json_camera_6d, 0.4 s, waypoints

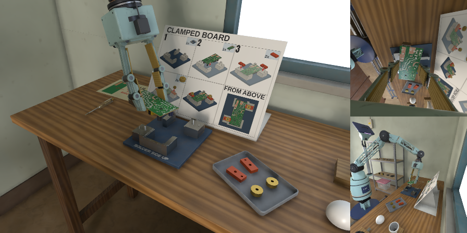R -68 -52 701, 25 94 24, 74 -34 59, 66. Camera 440, 1 -86 -51
{"arm": {"position": [-0.068, -0.052, 0.701], "rotation": [-0.631, -0.029, 0.775, 0.736, -0.340, 0.586], "gripper": 0.066}}

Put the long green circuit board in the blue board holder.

{"arm": {"position": [-0.040, -0.045, 0.692], "rotation": [-0.152, -0.135, 0.979, 0.987, -0.065, 0.144], "gripper": 0.061}}
